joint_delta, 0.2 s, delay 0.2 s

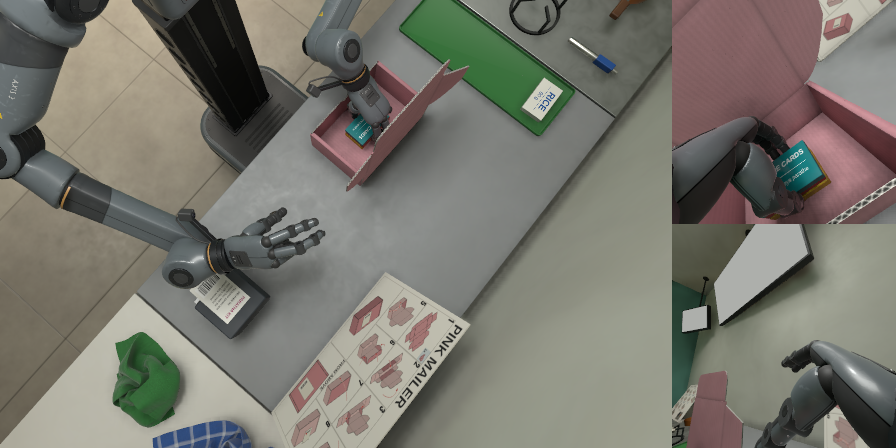R joints -7 65 -23 97 8 49 83, 507 -261 264, 24 91 -33, 68 8 73, 96, tips 17 -13 122, 29 102 125, 6 107 125, -13 40 67. L joints 25 39 -74 114 -3 -75 84, 447 38 45, 1 0 -100, -100 3 -1, 55, tips 16 -8 123, 27 -79 125, 6 -80 125, -14 -42 57. Torso joints 804. Base. Camera 626 -299 1011, -8 11 -99, 76 64 1

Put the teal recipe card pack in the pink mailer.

Rt500500500i500504499m500499500r500499500 L499500499499501501500510t500506500i501492500m500491500r500501502 B500500500
